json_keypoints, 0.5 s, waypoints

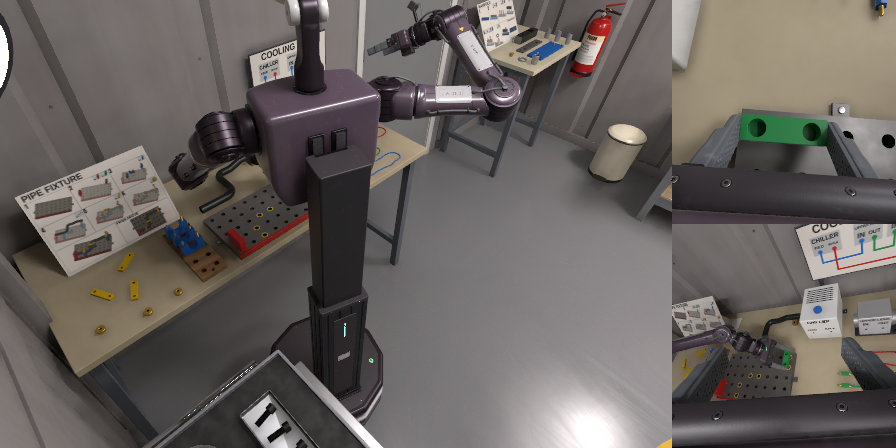R 374 -379 567, 62 61 -50, 51 -79 -33, 110. L 501 -57 63, 19 -55 -82, -95 -32 -1, 80. Base. Camera -818 340 1126, 64 -31 -70, -42 -91 0
{"right": {"points": [299.5, -452.3, 626.9, 340.5, -327.8, 588.7, 407.0, -430.9, 545.7]}, "left": {"points": [478.7, 8.5, 160.5, 454.3, -73.0, 62.3, 548.7, -40.9, 62.9]}, "base": [0.0, 0.0, 0.000]}

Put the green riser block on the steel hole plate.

{"right": {"points": [300.1, -453.5, 626.3, 341.2, -329.1, 588.2, 407.7, -432.2, 545.1]}, "left": {"points": [478.7, 7.2, 155.6, 458.6, -72.9, 57.4, 544.5, -43.4, 57.8]}}
